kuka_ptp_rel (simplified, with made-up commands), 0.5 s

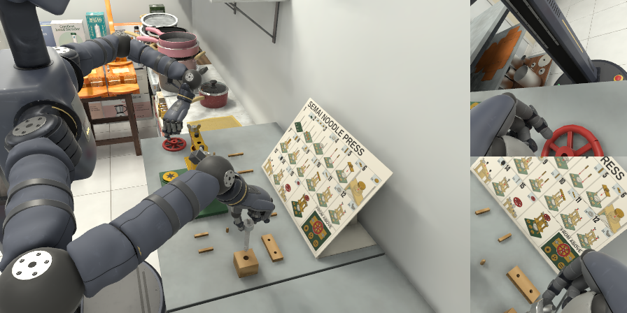R joints 104 89 -106 124 75 -54 25, 458 -351 154, 0 0 -100, 96 26 0, 12, tips 15 27 124, 15 64 125, 7 44 67, -10 40 59, -21 39 54. L joints 84 59 -102 101 120 -83 -107, 392 257 52, 0 0 -100, 80 61 0, 23, tips 15 -21 124, 15 -73 125, 6 -43 74, -10 -41 66, -21 -39 60. Torso joints 638. Base. Camera 224 -850 726, 29 76 -57, 94 -34 4

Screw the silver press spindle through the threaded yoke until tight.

R: PTP_REL {A1 11.16, A2 -18.21, A3 2.17, A4 -8.78, A5 18.07, A6 -5.71, A7 -9.64}
R: GRIP(0.0)
R: SET_middle({middle_x 0.1, middle_y 0.1, middle_z -2.4})
R: SET_ring({ring_x 0.1, ring_y 0.5, ring_z -1.1})
R: SET_little({little_x -0.6, little_y 1.5, little_z -1.9})
L: PTP_REL {A1 0.08, A2 0.08, A3 0.02, A4 0.28, A5 -0.02, A6 0.04, A7 0.21}
L: GRIP(22.7)
